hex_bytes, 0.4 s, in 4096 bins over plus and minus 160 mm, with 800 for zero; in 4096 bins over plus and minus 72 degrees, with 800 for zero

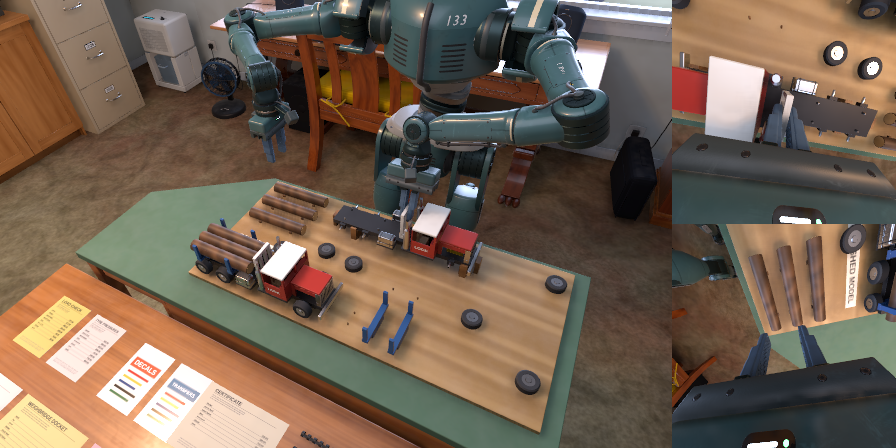R -197 658 960, 0 100 0, -49 0 -87, 40. L 123 720 773, -12 97 -23, -87 0 49, 7. Base. Camera 845, -4 69 72, 100 6 0

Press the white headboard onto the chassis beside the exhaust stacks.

800800800800800800A3B7DE807883800800800FFF800800800
